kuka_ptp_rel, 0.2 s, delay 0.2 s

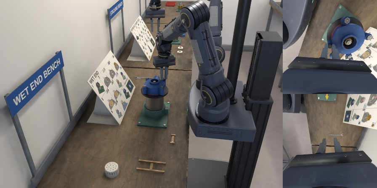R joints -16 5 -15 84 -19 92 82, 402 -308 402, 0 0 -100, 99 15 0, 25. L joints -48 31 0 108 -16 57 -6, 317 -45 223, 0 0 -100, 90 43 0, 12. Torso joints 528. Base. Camera 181 1218 888, 18 -84 -52, -98 -19 -3

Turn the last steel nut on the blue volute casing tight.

R: PTP_REL {A1 -0.01, A2 -0.02, A3 0.01, A4 -0.04, A5 0.00, A6 0.05, A7 0.00}
L: PTP_REL {A1 3.20, A2 0.30, A3 4.41, A4 0.03, A5 -2.66, A6 0.80, A7 -22.39}
L: GRIP(9.3)
